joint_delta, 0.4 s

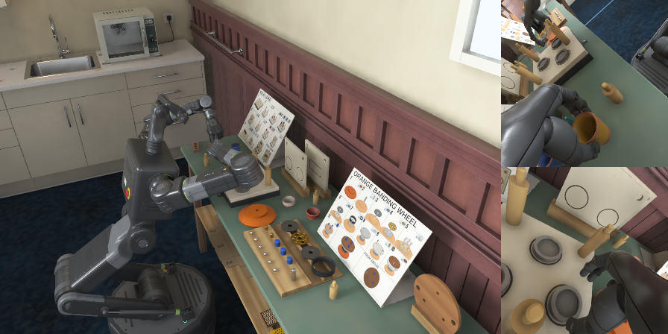R joints 130 29 -99 130 -109 92 -66, 454 -66 84, 3 3 -100, 98 -22 2, 65, tips 15 7 124, 24 87 126, 7 87 126, -10 40 66, -22 40 58. L joints 79 75 -46 100 121 -94 -64, 441 350 80, 0 0 -100, 4 100 0, 41, tips 15 -19 124, 24 -74 126, 6 -75 125, -10 -40 60, -21 -40 54. Torso joints 115. Base. Camera -83 -1590 1120, 30 81 -51, 93 -37 -4

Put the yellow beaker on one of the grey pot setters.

R447777523459477242288472t500515500i500486500m500483500r500500500l501499502 L570417487606475543702486t500497499i500502499m500501500r500499500l500500500 B500500500
